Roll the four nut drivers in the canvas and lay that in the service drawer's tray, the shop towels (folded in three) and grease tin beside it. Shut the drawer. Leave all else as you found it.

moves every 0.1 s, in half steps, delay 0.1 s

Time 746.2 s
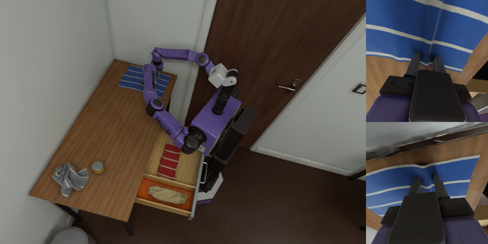C555 R490812572500600500597500475035e568742547 L479812527500600500597500475035e493753445

R500508500500500500500 L499508502501500498497
hold
hold
hold
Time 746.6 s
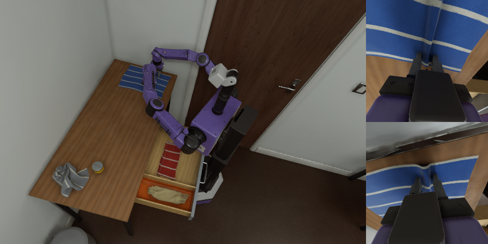C555 R490812572500600500597500475031e568741547 L479812527500600500597500475029e492753445

hold
hold
L497508500500498500503
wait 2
L499506502498500499497
L499508502
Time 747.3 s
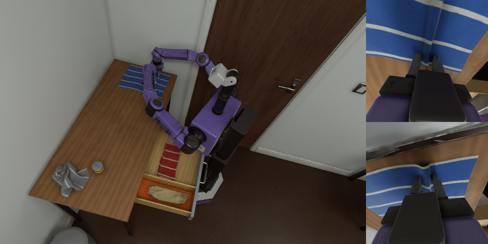C555 R490812572500600500597500475031e568741547 L479812527500600500597500475032e492753445

hold
hold
hold
hold
L500508500500500500503
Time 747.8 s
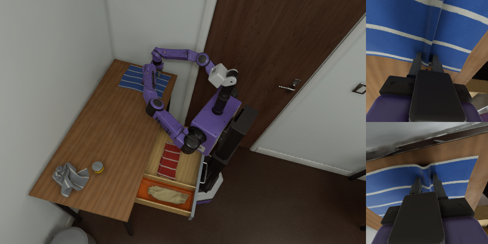C555 R490812572500600500597500475031e568741547 L479812527500600500597500475029e493753445

hold
L499506502500500500497
hold
L499508502
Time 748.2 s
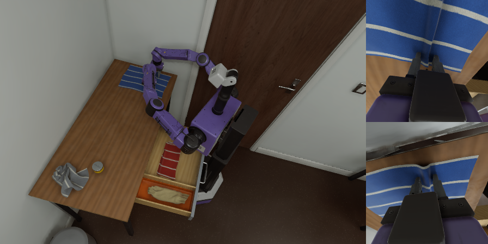C555 R490812572500600500597500475031e568741547 L479812528500600500597500475029e493753445

hold
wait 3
L499506502501500498503
hold
L497508500500500500497
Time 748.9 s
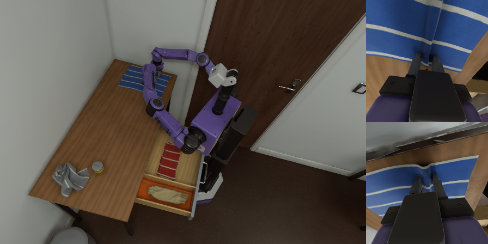C555 R490812572500600500597500475031e568741547 L479812528500600500597500475032e493753445

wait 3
L500506500
hold
L499508502500500500503
hold
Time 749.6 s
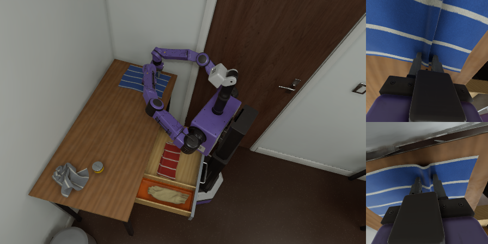C555 R490812572500600500597500475031e568741547 L479812527500600500597500475029e492753445

L499508502500500500497
L499508502500500500490
L499508502500500500505
L497508500500500500509
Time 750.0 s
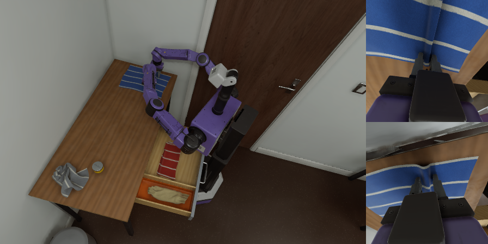C555 R490812572500600500597500475031e568741547 L479812528500600500597500475022e493753445

hold
hold
hold
hold
hold
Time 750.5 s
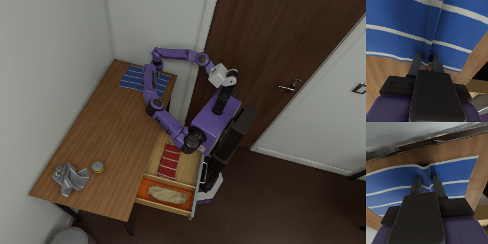C555 R490812572500600500597500475031e568741547 L479812527500600500597500475031e493753445

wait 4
R499508502500500500495 L500508500498500499496
hold
hold
L499508502500500500497
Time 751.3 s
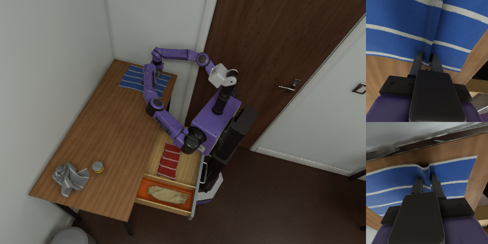C555 R490812572500600500597500476026e568741547 L479812527500600500597500475027e493753445

hold
hold
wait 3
L499506502501500498503
hold
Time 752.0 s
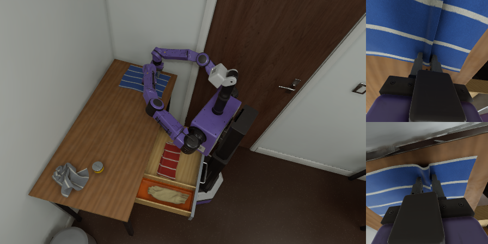C555 R490812572500600500597500476026e568741547 L479812527500600500597500475024e493753445

L499508502500500500497
hold
hold
hold
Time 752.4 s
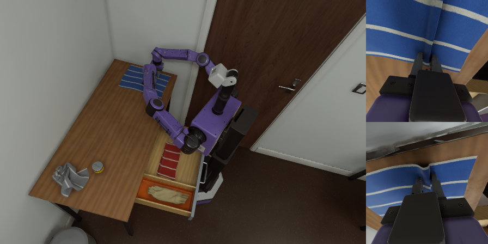C555 R490812572500600500597500476026e568741547 L479812527500600500597500475024e493753445

hold
hold
L499508502501500498503
hold
L497508500500500500497
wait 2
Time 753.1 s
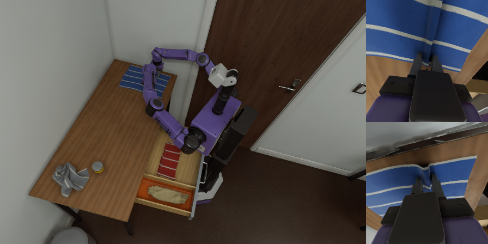C555 R490812572500600500597500476026e568741547 L479812527500600500597500475024e492753445

hold
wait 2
L499508502498500499503
hold
L499508502500498500497
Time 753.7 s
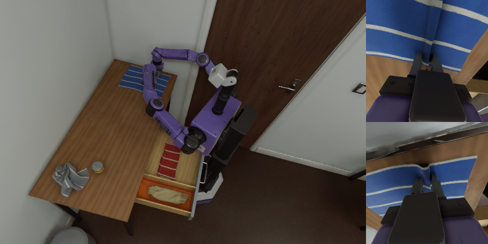C555 R490812572500600500597500476026e568741547 L479812527500600500597500475027e493753445

hold
hold
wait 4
L499508502500500500503
hold
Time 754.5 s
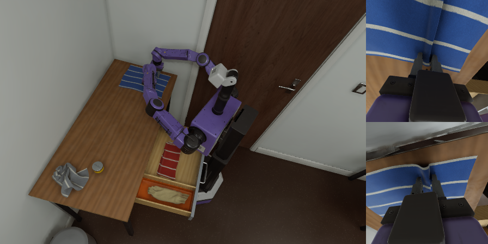C555 R490812572500600500597500476026e568741547 L479812527500600500597500475024e493753445

L499508502498500499497
hold
hold
hold
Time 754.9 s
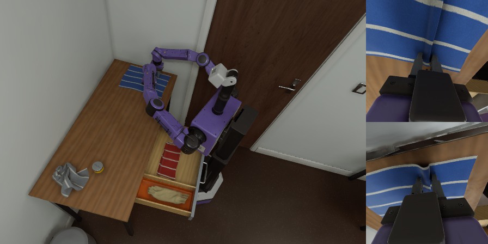C555 R490812572500600500597500476026e568741547 L479812527500600499597500475024e493753445

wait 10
R499510502498500499495 L499508502501500498497
hold
R499508502
L497508500500500500500
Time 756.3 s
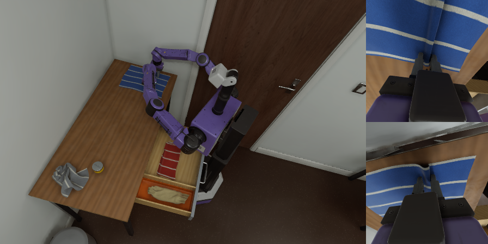C555 R490812572500600500597500475021e568742547 L479812527500600500597500475021e493753445

hold
hold
hold
R500510500
hold
hold
R499508502
hold
hold
hold
R500510500
hold
hold
R499508502
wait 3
